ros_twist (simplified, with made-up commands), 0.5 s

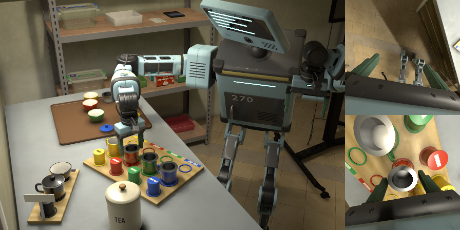R 502 -419 842, -1 0 -100, 82 -58 -1, 76. L 391 203 1058, 0 0 -100, 0 -100 0, 110. Base. Camera 1640 151 1654, -84 -29 -46, -33 94 0

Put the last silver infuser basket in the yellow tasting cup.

right_twist: {linear: {x: -0.020, y: -0.017, z: 0.076}, angular: {x: 0.00, y: 0.00, z: 0.00}}
right_gripper: {position: 0.076}
left_twist: {linear: {x: 0.000, y: 0.000, z: 0.000}, angular: {x: 0.00, y: 0.00, z: 0.00}}
left_gripper: {position: 0.110}
cmd_vel: {linear: {x: 0.000, y: 0.000}, angular: {z: 0.000}}
